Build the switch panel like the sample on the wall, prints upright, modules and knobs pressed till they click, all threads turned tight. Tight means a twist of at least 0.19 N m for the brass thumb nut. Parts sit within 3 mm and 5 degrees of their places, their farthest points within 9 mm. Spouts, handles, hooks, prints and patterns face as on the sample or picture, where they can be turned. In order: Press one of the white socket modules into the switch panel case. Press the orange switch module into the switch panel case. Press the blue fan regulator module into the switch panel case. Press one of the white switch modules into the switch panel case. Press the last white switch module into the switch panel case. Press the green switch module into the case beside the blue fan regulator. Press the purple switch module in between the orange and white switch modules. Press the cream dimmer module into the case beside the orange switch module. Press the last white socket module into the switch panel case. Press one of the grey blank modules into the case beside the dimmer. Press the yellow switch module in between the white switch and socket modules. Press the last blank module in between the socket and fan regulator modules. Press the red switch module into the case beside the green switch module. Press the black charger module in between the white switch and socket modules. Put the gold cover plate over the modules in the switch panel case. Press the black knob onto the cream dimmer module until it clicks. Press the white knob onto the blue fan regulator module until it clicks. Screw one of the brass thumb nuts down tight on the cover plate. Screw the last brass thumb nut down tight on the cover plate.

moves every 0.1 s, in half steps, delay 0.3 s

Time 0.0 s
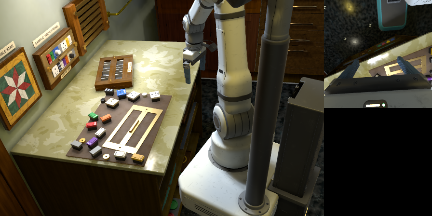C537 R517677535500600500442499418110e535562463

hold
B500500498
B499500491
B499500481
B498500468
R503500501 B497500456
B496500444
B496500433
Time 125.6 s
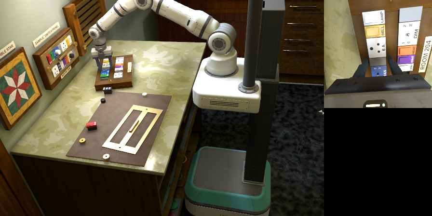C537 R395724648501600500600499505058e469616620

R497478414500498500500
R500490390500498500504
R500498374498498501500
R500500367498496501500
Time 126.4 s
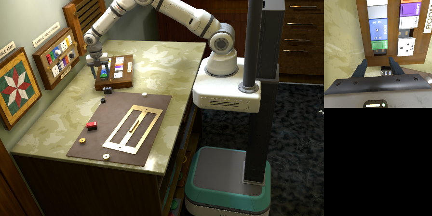C537 R396718614500600500600500508062e471606603

R499498365
R499500365498496501500
R499500365
R499500365
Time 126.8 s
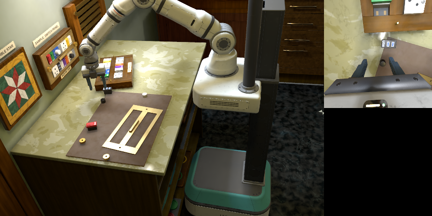C537 R396718586500600501600500510062e470603588

R498500363499498498500
R499500365499496498500
R499504376500496500500
R501504392
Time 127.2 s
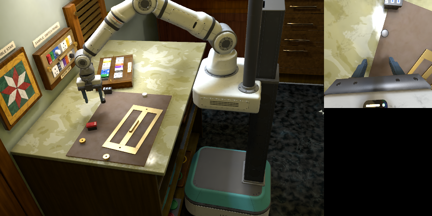C537 R396718561500600500599500511062e470604573

R499510418498498501500
R498512444
R500514472
R500508488
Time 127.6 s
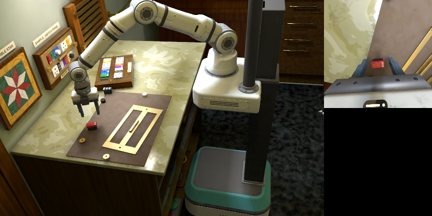C537 R396719533500600501599500513062e470609560

hold
R500500500
hold
hold
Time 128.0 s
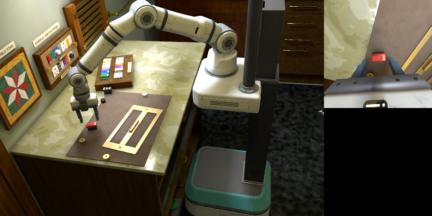C537 R396721527500600500599500514062e470613555

R503504501500498500500
R504512502
R504522502
R501530502
R500526500
R500518500500500500460
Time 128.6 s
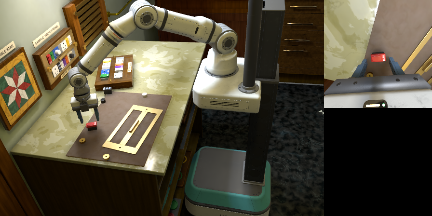C537 R396722527500600500599500514062e470613555

R500506500500500500460
R500502500500500500460
R500500500500500500460
R502500499500500500460
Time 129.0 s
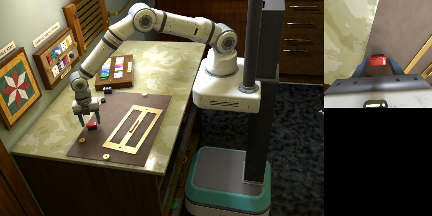C537 R396727527500600500599500514062e468616555

R502500499500500500490
R500498500500500500490
R501490502500500500490
R499478507
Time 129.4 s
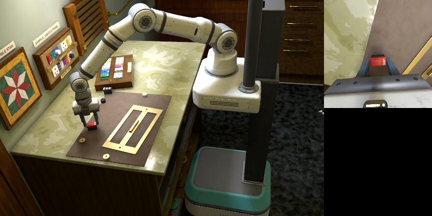C537 R396728527500600500599500514046e468616555

R502454524
R501436546500502500500
R502434577
R504446604500502500500
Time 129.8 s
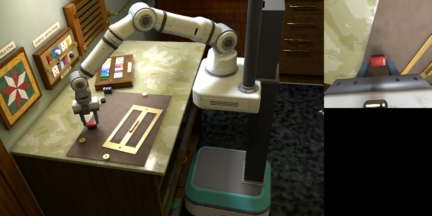C537 R396726528500600500599500514046e469615555

R503468627500504500500
R502486637
R502498641502504499500
R504500640502504499500
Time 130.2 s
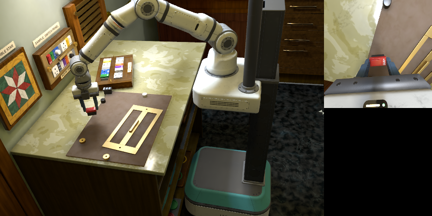C537 R396714542500600500599500513046e472604564

R504500640502504499500
R504500640500504500500
R502500641500504500500
R503500639500504500500
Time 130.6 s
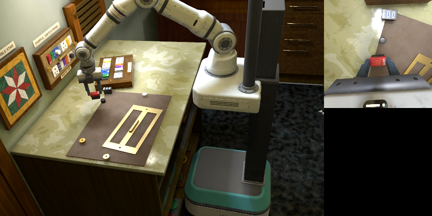C537 R397712571500600500599500510046e473600579

R503500631502504499500
R502502618503504501500
R503504590
R502508561500502500500
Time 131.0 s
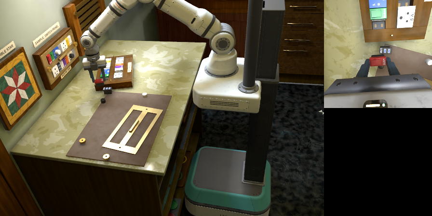C537 R397712597500600499600500508046e473600594

R500508532
R499506514
hold
hold
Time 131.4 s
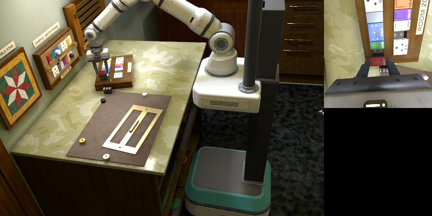C537 R397713619500600500600500506046e473602604

hold
hold
R501506497501500502500
R501514497
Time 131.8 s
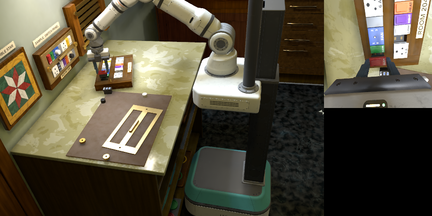C537 R397714622500600500600500505046e473603605

R502520499
R500522500
R500522500
R500522500
R500522500
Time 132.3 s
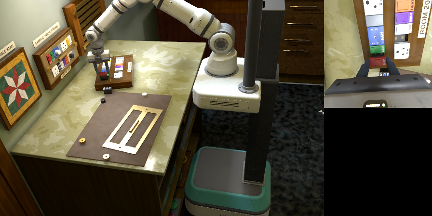C537 R397716622500600500600500505046e472604605

R502528499
R499528498
R499534498
R499536498
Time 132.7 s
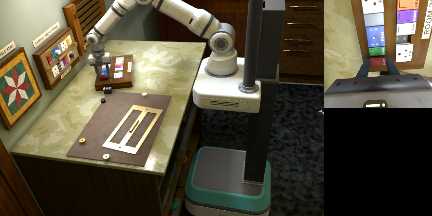C537 R397721622500600500600500505046e471606605

R499544498
R499546498
R499544498
hold
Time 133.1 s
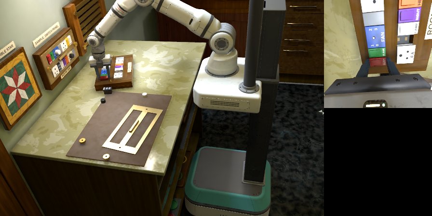C537 R397723622499600501600501505046e470608606

hold
R501522497
R501504497501500497512
R501500497
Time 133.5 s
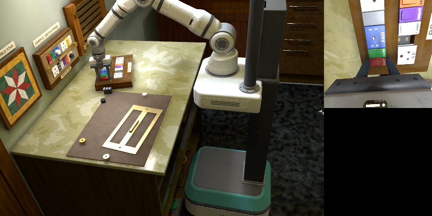C537 R397724622499600500600501505046e469609606

R501500497500500500500
hold
hold
hold
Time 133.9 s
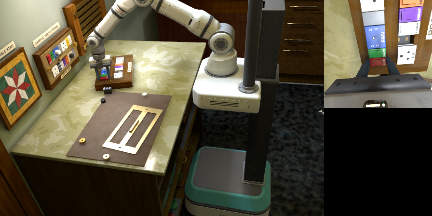C537 R397724622500600500600500505047e470608606

R500498500
R501492497500502500500
R504482491
R510472469500504500500
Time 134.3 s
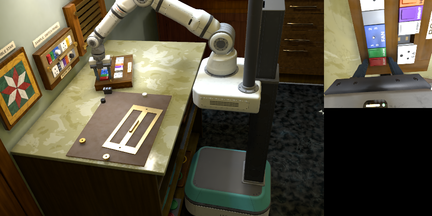C537 R397724622500600500600500505058e470608606

R516466447500506500500
R523480427500510500500
R525498419500512500504
R521512428500510500500
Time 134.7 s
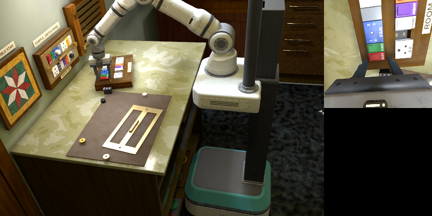C537 R398720617500600500600500503058e471605604

R516516447500508500500
R509516472
R503510489
R501504497
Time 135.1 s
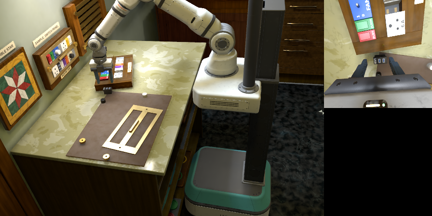C537 R403719604499600501600501496062e474599596

hold
hold
hold
R501506502499500498500
R501512502
